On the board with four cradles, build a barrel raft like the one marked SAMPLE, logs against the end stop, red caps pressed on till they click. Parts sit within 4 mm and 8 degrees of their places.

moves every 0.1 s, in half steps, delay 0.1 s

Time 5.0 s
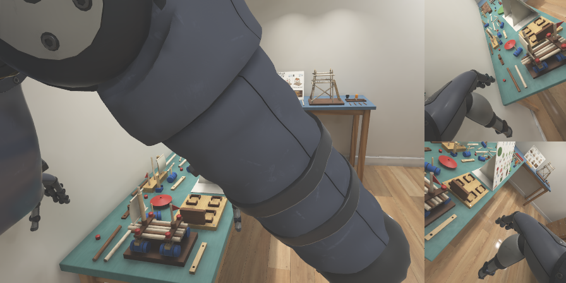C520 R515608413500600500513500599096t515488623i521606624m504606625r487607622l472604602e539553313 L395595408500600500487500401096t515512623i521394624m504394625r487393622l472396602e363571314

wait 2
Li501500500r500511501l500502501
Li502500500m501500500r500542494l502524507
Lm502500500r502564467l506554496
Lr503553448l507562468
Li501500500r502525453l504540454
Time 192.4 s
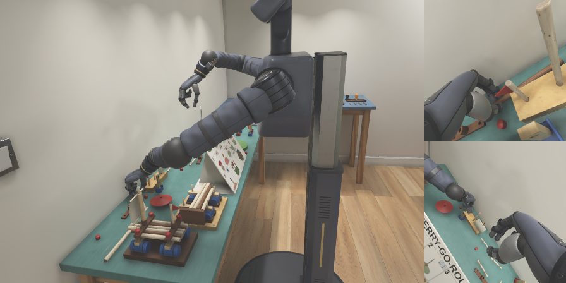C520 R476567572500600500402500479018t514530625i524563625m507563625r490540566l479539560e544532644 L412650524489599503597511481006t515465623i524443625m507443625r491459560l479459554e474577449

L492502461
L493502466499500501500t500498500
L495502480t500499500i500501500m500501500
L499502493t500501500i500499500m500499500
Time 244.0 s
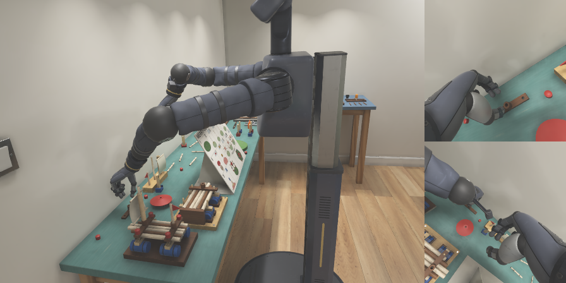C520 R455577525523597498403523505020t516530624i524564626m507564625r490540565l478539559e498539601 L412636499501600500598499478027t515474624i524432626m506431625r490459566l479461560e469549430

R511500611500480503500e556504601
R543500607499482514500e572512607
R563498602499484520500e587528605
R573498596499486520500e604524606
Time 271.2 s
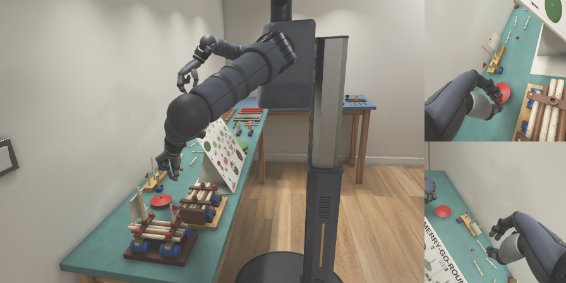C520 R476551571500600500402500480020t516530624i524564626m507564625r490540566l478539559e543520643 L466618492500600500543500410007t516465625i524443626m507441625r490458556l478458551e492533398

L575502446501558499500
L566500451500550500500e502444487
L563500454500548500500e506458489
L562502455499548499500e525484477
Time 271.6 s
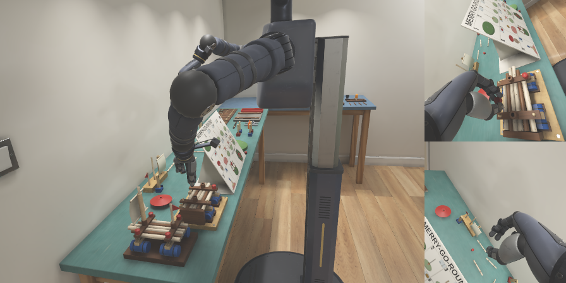C520 R476551571500600500402500480020t516530624i524564626m507564625r490540566l478539559e543520643 L482618480499600500503500400007t516465625i524443626m507441625r490458556l478458551e495521393

L562504458500546497500e538508474
L543518470501532499500e526518484
L518530487500514500500e503518500
L503524497
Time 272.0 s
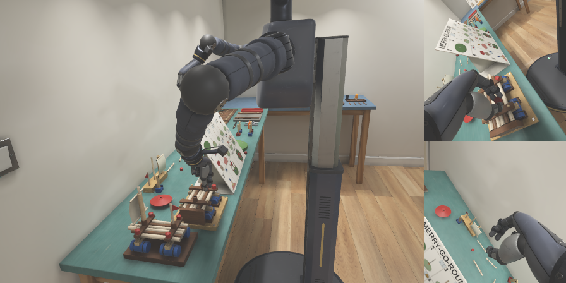C520 R477551571500600500402500480020t516530624i524564626m507564625r490540566l478539559e543520643 L493620472500600501475501403007t516465625i524443626m507441625r490458556l478458551e500524390

hold
hold
hold
L501500499
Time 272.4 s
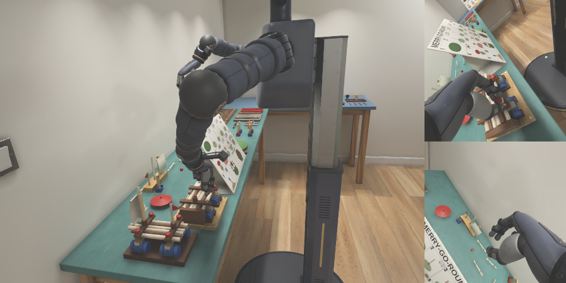C520 R476551572500600500402500480020t516530624i524564626m507564625r490540566l478539559e543520643 L493622472500600500475500403007t516465625i524443626m507441625r490458556l478458551e499524390

hold
hold
L497502500
L496504498
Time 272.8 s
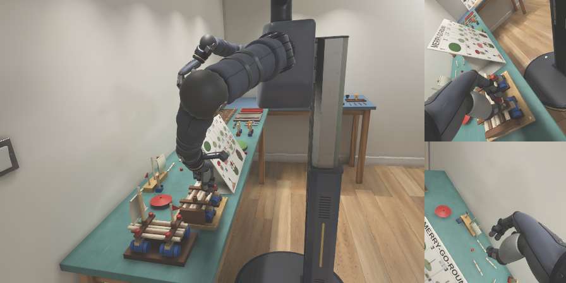C520 R476551571500600500402500480020t516530624i524564626m507564625r490540566l478539559e543520643 L493623472500600500475500403007t516465625i524443626m507441625r490458556l478458551e499525390

L496504498
L496510498
L499524499
L500528500
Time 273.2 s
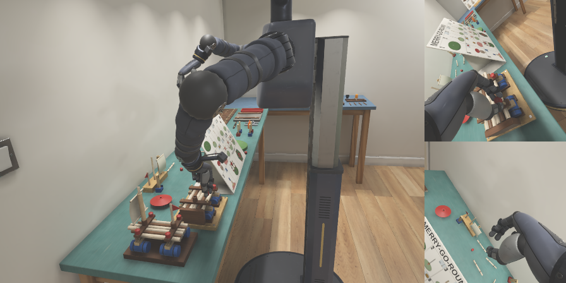C520 R476551571500600500402500480020t516530624i524564626m507564625r490540566l478539559e543520643 L492625472500600500475500403007t516465625i524443626m507441625r490458556l478458551e498526391

L500518500
L500510500
L500508500
L500506500
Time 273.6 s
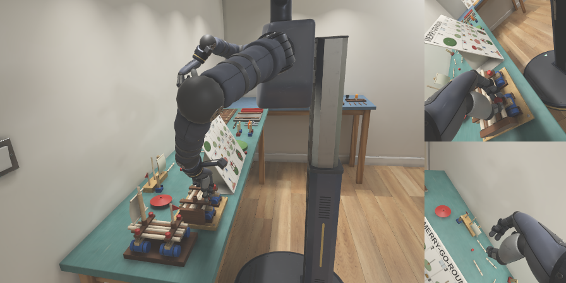C520 R476551571500600500402500480020t516530624i524564626m507564625r490540566l478539559e543520643 L492629472500600500475500403007t516465625i524443626m507441625r490458556l478458551e497528393

hold
hold
hold
L503504500t500491498i499504499
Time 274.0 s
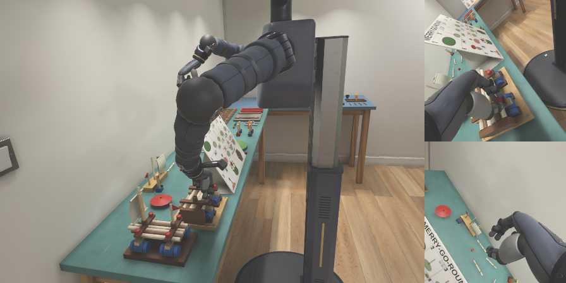C520 R476551571500600500402500480020t516530624i524564626m507564625r490540566l478539559e543520643 L491629472500600500475500403007t516465625i524443626m507441625r490458556l478458551e497528393

L503506500t500496499i499502500m500502499
L501504501t500501500i500499500m500499500
Lt500502500i500498500m500498500
Lt500503500i500497500m500497500
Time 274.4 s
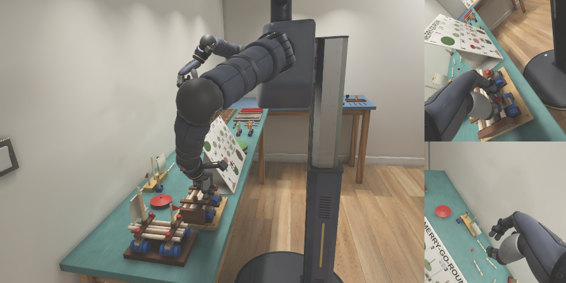C520 R476551571500600500402500480020t516530624i524564626m507564625r490540566l478539559e543520643 L492630472500600500475500403010t515467625i524442626m507441625r490458556l478458551e497528393

Lt500503500i500496500m500496500
Lt500504500i500494500m500495500r500502502l500501501
Lm500497500r500502506l500502505
Lt500501500i499497500r500500505l500501504
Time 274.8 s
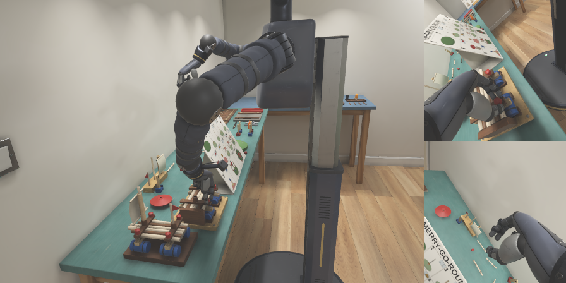C520 R476551571500600500402500480020t516530624i524564626m507564625r490540566l478539559e543520643 L492630472500600500475500403019t515470625i524437626m507436625r490459557l478459551e497528393

Lr500500504l501502504
Lr500500502l501501504
Lr500500502l501501504
L500498500r500500502
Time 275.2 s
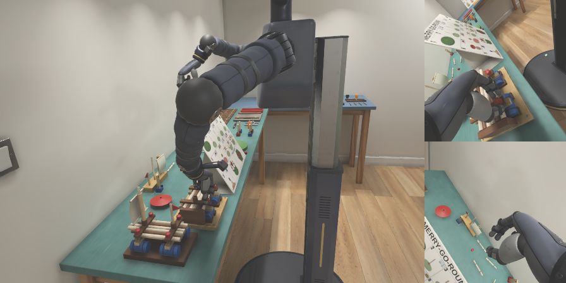C520 R476551571500600500402500480020t516530624i524564626m507564625r490540566l478539559e543520643 L492630472500600500475500403020t515471625i523435626m507435625r490459562l479461557e497528393

Lr500500502
L500496500r500500502l500500501
L500492500
L500482500r500500502
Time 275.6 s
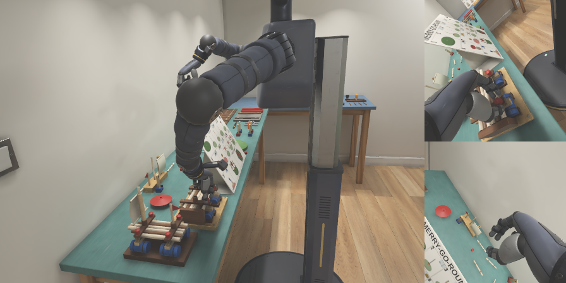C520 R476551571500600500402500480020t516530624i524564626m507564625r490540566l478539559e543520643 L492629472500600500475500403020t515471625i523435626m507435625r490459565l479461559e497528393

L501476501r500501501
L505480520
L505490536
L504500526
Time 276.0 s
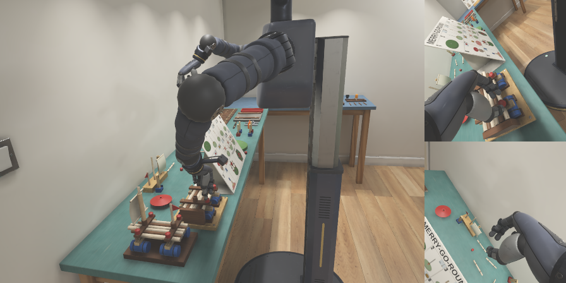C520 R477551571500600500402500480020t516530624i524564626m507564625r490540566l478539559e543520643 L492625475500600500475500403020t515471625i523435626m507435625r490460566l479461560e496527394

L500508508
L500514500
L501514499
L502518496
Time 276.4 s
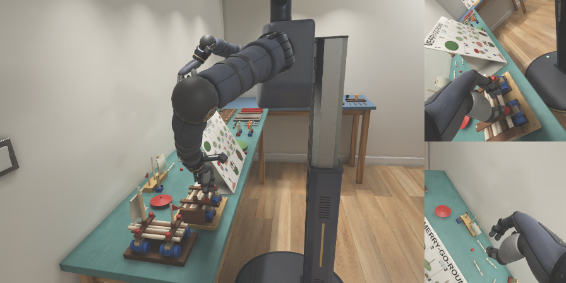C520 R476551571500600500402500480020t516530624i524564626m507564625r490540566l478539559e543520643 L492627477500600500475500403020t516470625i523435626m507435625r490460566l479461560e495528395

L500522497t499501500
L500522497
Lt499502500
Li500501499
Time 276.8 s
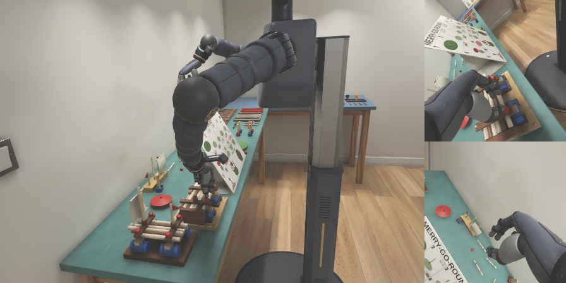C520 R477551572500600500402500480020t516530624i524564626m507564625r490540566l478539559e543520643 L492627477500600499475499403019t516469624i523435626m507435625r490460566l479461560e494528395

hold
R497502503t499496500i500504500m500504500 L501516499
R502516526501504499500 L503494500t498503502e500492497
R506532551500508497500 L501468499504502499500t498504502
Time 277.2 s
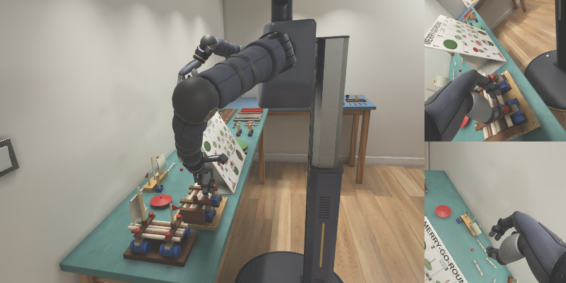C520 R477552572500600500402500480023t515528624i524566626m507566625r490540566l478539559e545520644 L492627477500600499475499403018t515469623i523436625m507435625r490460566l479461560e494527395

R512546578500510494500t500499500 L497434484513500496500t499502501
R519556599502512493500 L495412464519500494500t501499500
R523560603502514493500 L491404446526500493500
R519562604500514492500 L488402438533500492500
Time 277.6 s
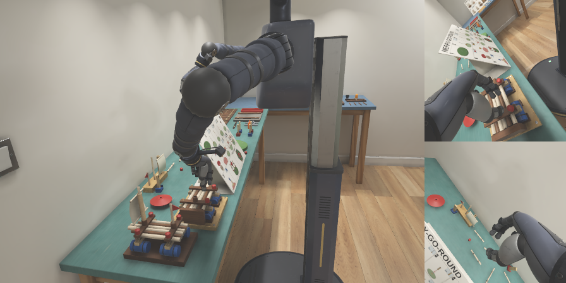C520 R480563591505600501401505488027t515526624i524568626m507568625r490540566l478539559e563521649 L491612472503600509475510404021t514472625i523436625m507435625r490460566l479461560e510520384

R516564607500514492500 L482406438534500490500
R517566608502514493500 L482416444532500490500
R519568607500516494500 L487434458524500494500
R522568604500516494500 L491454473517502495500
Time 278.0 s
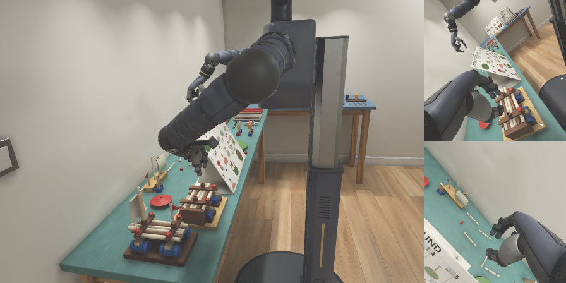C520 R484577614511599500401511499027t515526624i524568626m507568625r490540566l478539559e577519649 L488592460508594533476534409020t515471625i523436625m507435625r490460566l479461560e526515378

R529574598500518497500 L497478484
R536580591500522500500 L497494494
R547586576503526506500
R556590560504528510500
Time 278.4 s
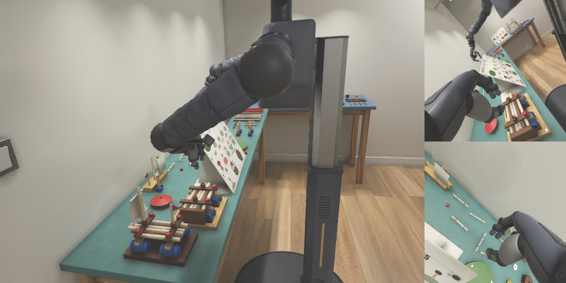C520 R491594636512599498402513515027t515526624i524568626m507568625r490540566l478539559e585517649 L487588457510592538476539411020t515471625i523436625m507435625r490460566l479461560e527514377

R561582534504526513500
R559572514505522514500
R558566502505518514500
R561564490504508513500
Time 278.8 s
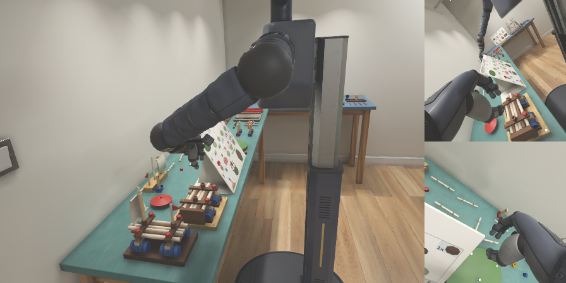C520 R504612642503600499406503533027t515526624i524568626m507568625r490540566l478539559e590516648 L488588457510592538476539411020t515471625i523436625m507435625r490460566l479461560e527514377

R567562485504500510500
R576560480503490506500
R583558473501480504500
R587558468501472501500
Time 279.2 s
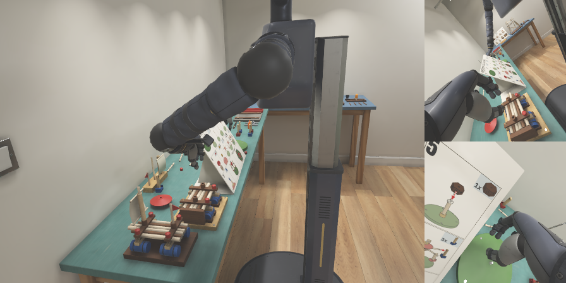C520 R520626639497600501405496530027t515526624i524568626m507568625r490540566l478539559e592515647 L487588457510592538476539411020t515471625i523436625m507435625r490460566l479461560e527514377

R588554461500464497500
R584546459499460496500
R565534468499468496500
R542522478499478496500
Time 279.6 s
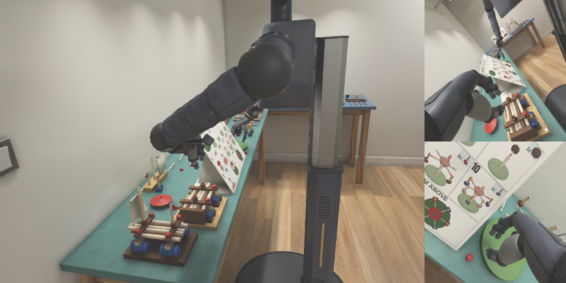C520 R539637630498600501400498504027t515526624i524568626m507568625r490540566l478539559e592517647 L488588457510592538476539411020t515471625i523436625m507435625r490460566l479461560e527514377

R520510490499488499500
hold
hold
hold
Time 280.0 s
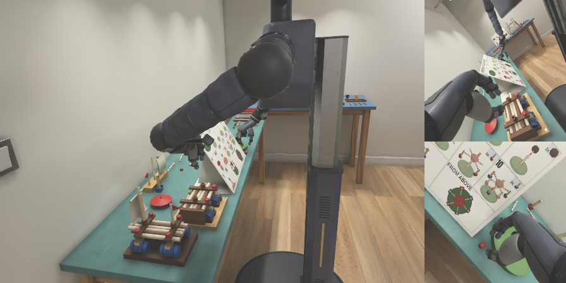C520 R543639628499600500400499496027t515526624i524568626m507568625r490540566l478539559e592517647 L488588457510592538476539411020t515471625i523436625m507435625r490460566l479461560e527514377

hold
R499500501
R497500503
hold
hold
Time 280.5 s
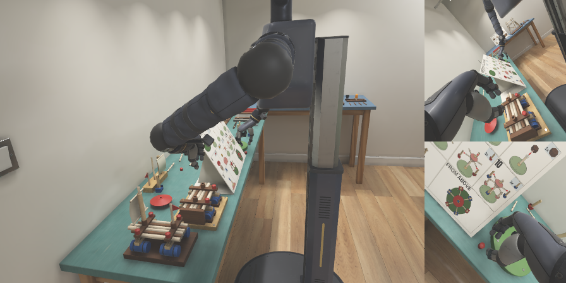C520 R543639629499600500400499496027t515526624i524568626m507568625r490540566l478539559e592517647 L488588457510592538476539411020t515471625i523436625m507435625r490460566l479461560e527514377

R500518497
R502538496
R501550499
R500550500t500504500i500494500m500496500
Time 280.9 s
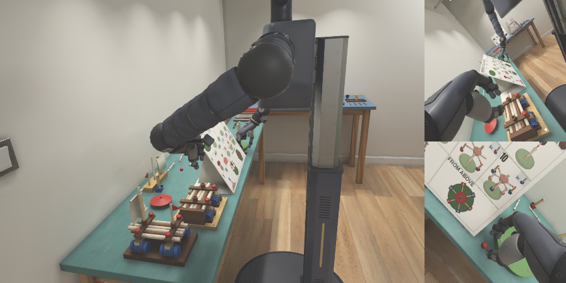C520 R543646628499600500400499496027t515526624i524568626m507568625r490540566l478539559e589524647 L488588457510592538476539411020t515471625i523436625m507435625r490460566l479461560e527514377

R500538500t500505500m500495500
R500522500t500505500i500493499
Rt500504500i500493499m500495500
Rt500504500i500494500m500495500
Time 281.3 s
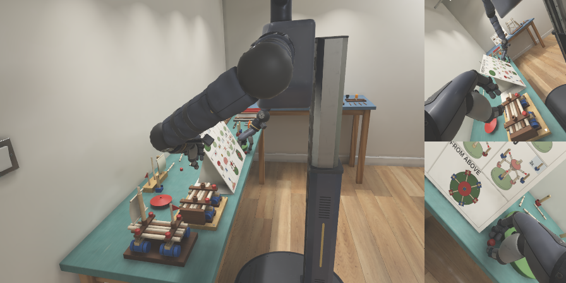C520 R543651628499600500400499496016t515531624i524560625m507563625r490540566l478539559e587529647 L488588457510592538476539411020t515471625i523436625m507435625r490460566l479461560e527514377

R500502500t500504500m500495500
Rt500505500i499495500m500495500
Rt501500500i499500500m500495500
Rm500495500
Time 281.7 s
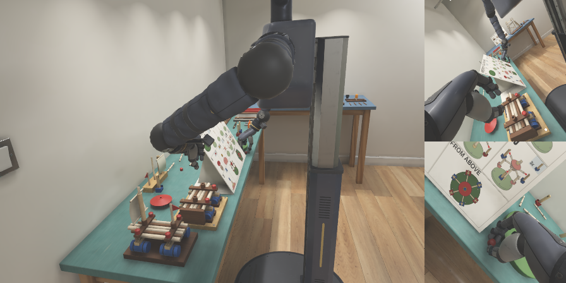C520 R543651628499600500400499497010t515532625i524557626m507557626r490540566l478539559e587528647 L488588457510592538476539411020t515471625i523436625m507435625r490460566l479461560e527514377

Rt500505499i499496499m499499499
Rt501510497i499493498m499499498r500501498l501500499
R501500501t500512497i499493498m499498498r500500497l501500497
R500480500
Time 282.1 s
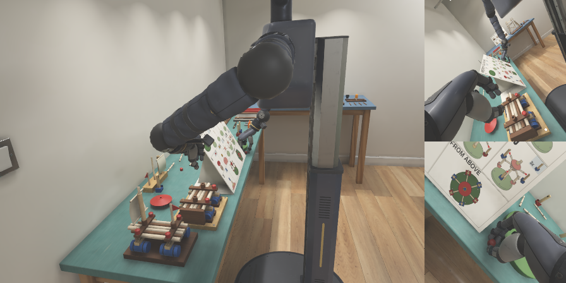C520 R543651628499600500400499496009t515533625i524556626m506557625r490540565l479539559e587529647 L488588457510592538476539411020t515471625i523436625m507435625r490460566l479461560e527514377

R496456504501504501500m500497499r500500497
R472442520501514507500t503509498r500500497l500500498
R444440534499526514500i499493498l500500498
R421448547500534518500r500500497l500501498
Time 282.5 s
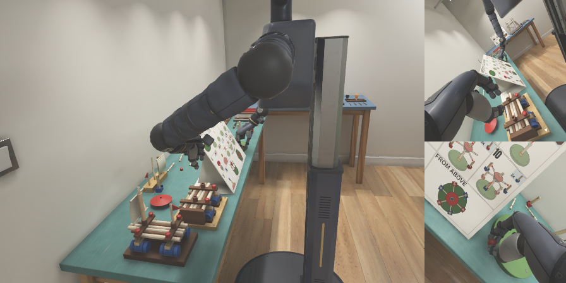C520 R536640632494600500400494507008t514534624i524557626m506556625r491540561l479539555e590521647 L488588457510592538476539411020t515471625i523436625m507435625r490460566l479461560e527514377

R405458553503538519500
R396458548502534511500r500501497l500501498
R396454540501526504500
R414456524500514494500
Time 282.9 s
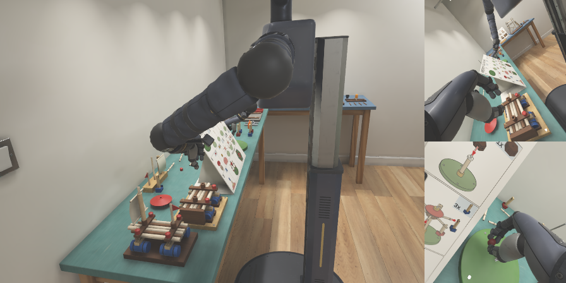C520 R514630643486599504406485531008t514534625i525556626m506556625r491541558l479541553e588521648 L487588457510592538476539411020t515471625i523436625m507435625r490460566l479461560e527514377

R433462509498504489500i498493497r499501499l500501498
R440464503495498486500
R443466500495496483500
R449470492495492480500t502510497r500501499
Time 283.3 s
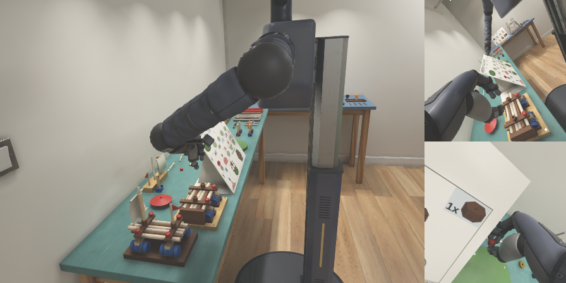C520 R500622644496600502405496532008t514534625i525556626m506556625r490542557l478542551e584522648 L488588457510592538476539411020t515471625i523436625m507435625r490460566l479461560e527514377

R456472484494488478500
R458472481494486478500
R458472481494484478500e453504502
R444468462494482476500e433504501
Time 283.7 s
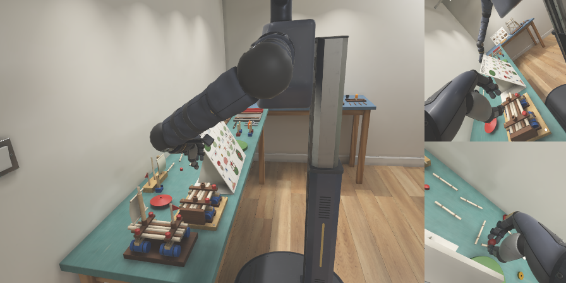C520 R491616640512599498403512522008t514534624i525556626m506556625r490542556l478542551e576523649 L488588457510592538476539411020t515471625i523436625m507435625r490460566l479461560e527514377

R423464435496480474500
R417468414497484481500
R423476403499490493500
R433486396501496504500
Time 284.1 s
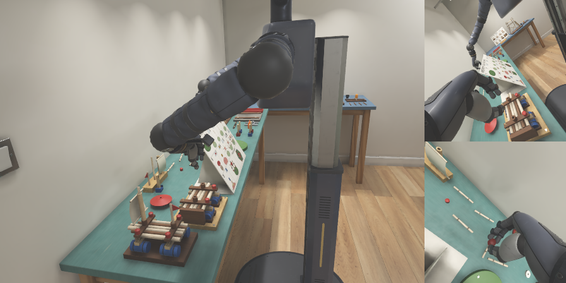C520 R476609626525597497404525511008t514534624i525556626m506556625r490542556l478542551e561525648 L487588457510592538476539411020t515471625i523436625m507435625r490460566l479461560e527514377

R440492392502500511500
R445496391502502517500
R446500390502504520500e434526468
R445502388502504520500
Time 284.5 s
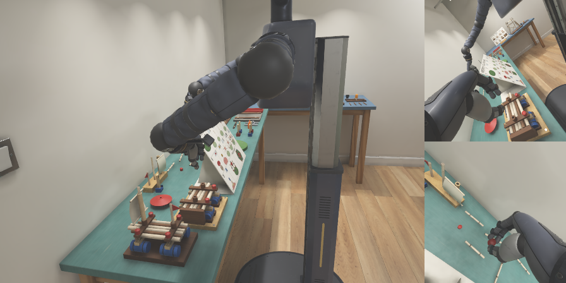C520 R461608599515599499402515511008t514534624i525556626m506556625r490542556l478542551e542532641 L488588457510592538476539411020t515471625i523436625m507435625r490460566l479461560e527514377

R443500389502502520500
R448502388502502520500
R452502387503500519500e431536438
R458502385502494517500e434530436
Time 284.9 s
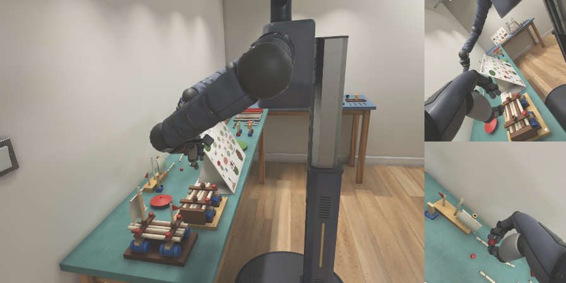C520 R449608574500600500401500513008t514534624i525556626m506556625r490542556l478542551e526541629 L487588457510592538476539411020t515471625i523436625m507435625r490460566l479461560e527514377

R468504381501488516500e442532433
R482508379499478511500e452528438
R495510378501466507500e458520441
R509510379501456504500e464512449
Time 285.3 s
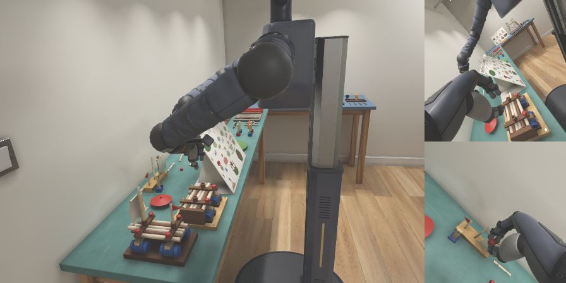C520 R443610547492600500400492496008t514534624i525556626m506556625r490542556l478542551e515546615 L487588457510592538476539411020t515471625i523436625m507435625r490460566l479461560e527514377

R520510379499448501500e468504453
R533512384499442499500t503510497i498492497r500501499e470496457
R541514387502438496500e466490453
R544514390503436494500e462482448
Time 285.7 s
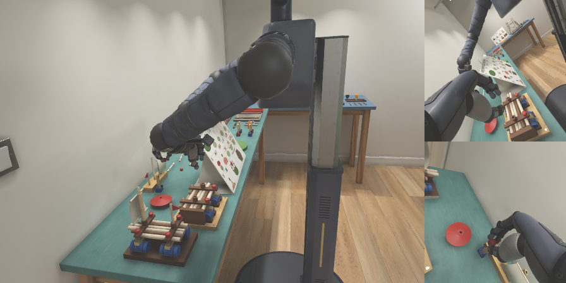C520 R450613520493600498411493454008t514534624i525556626m506556625r490543556l478542551e507546604 L488588457510592538476539411020t515471625i523436625m507435625r490460566l479461560e527514377

R544514390502436496500e459476440
R545514389502436496500e457470428
R544514390504438496500
R542516397504442496500
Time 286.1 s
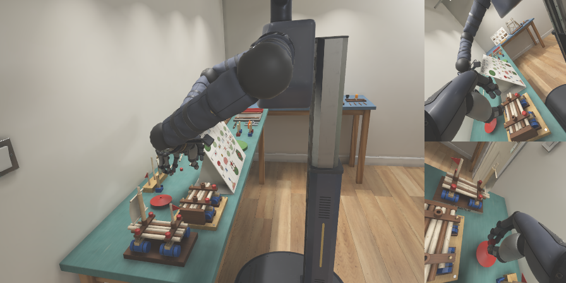C520 R460616496498600498443497418008t514534624i525556626m506556625r490543556l478542551e498540588 L487588457510592538476539411020t515471625i523436625m507435625r490460566l479461560e527514377

R537518407503446497500e480494413
R528522429501458499500e499528433
R519528456501474499500e511544455
R511522479500486500500e511536476
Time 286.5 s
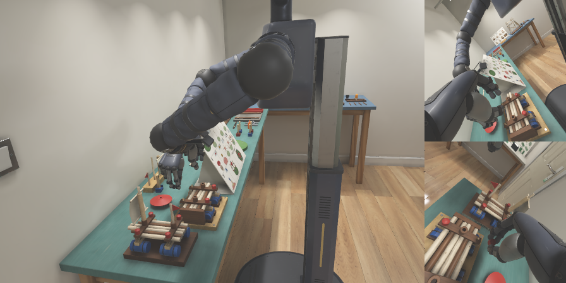C520 R466621480500600500471500404008t514534624i525556626m506556625r490543556l478542551e496543573 L487588457510592538476539411020t515471625i523436625m507435625r490460566l479461560e527514377

hold
R500502500
hold
hold
hold
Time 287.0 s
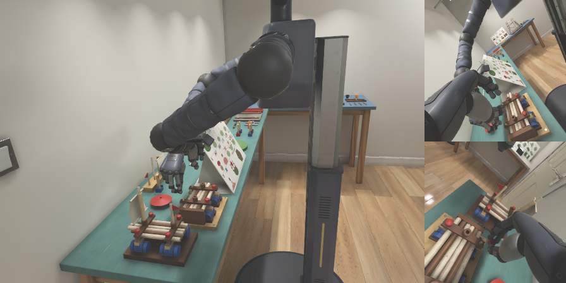C520 R467623479499600500474500404008t514534624i525556626m506556625r490543556l478542551e497545572 L487588457510592538476539411020t515471625i523436625m507435625r490460566l479461560e527514377

R501500501
R504500502
hold
hold
R504502499
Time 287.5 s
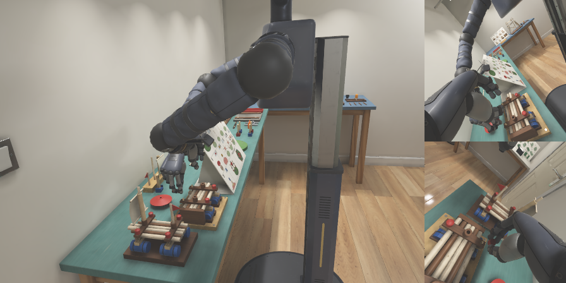C520 R467623479499600500474500404008t514534624i525556626m506556625r490543556l478542551e497545572 L487588457510592538476539411020t515471625i523436625m507435625r490460566l479461560e527514377

R510502496e507512505
R513502496e508520503
R513504496e510520502
R507516499e513526499
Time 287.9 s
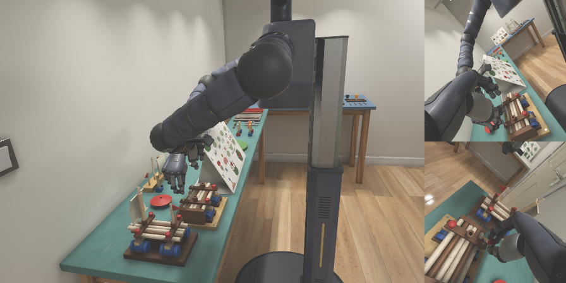C520 R469623478499600500474500404008t514534624i525556626m506556625r490543556l478542551e498548573 L487588457510592538476539411020t515471625i523436625m507435625r490460566l479461560e527514377

R503528500e520538498
R500524500e519534497
R500514500e513522496
R500508500e511518498
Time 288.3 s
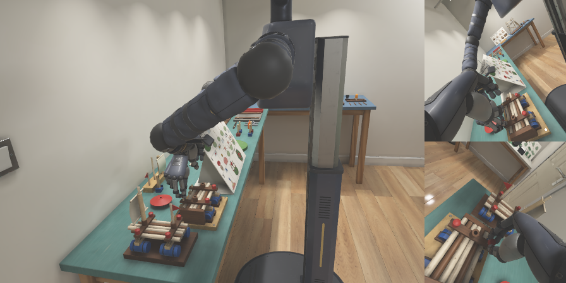C520 R470628478499600500474500404008t514534624i525556626m506556625r490543556l478542551e502555572 L487588457510592538476539411020t515471625i523436625m507435625r490460566l479461560e527514377

R500508500e510516499 L501500501
Re504510499
hold
hold
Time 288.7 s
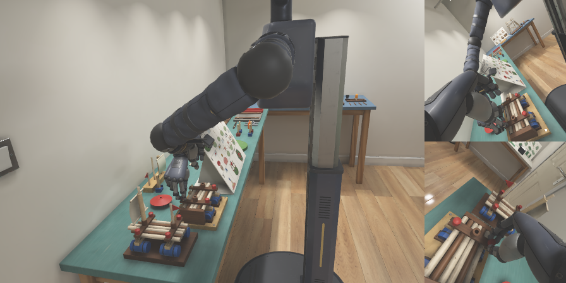C520 R470629478499600500474500404008t514534624i525556626m506556625r490543556l478542551e504558572 L488588457510592538476539411020t515471625i523436625m507435625r490460566l479461560e527514377

hold
R501504501t502505499i499496499m500499500
R501508501t499500500i500499500m500499500e509516495
Rt500498500i500502500m500502500e513518499
R500502500t500497500i500503500m500503500
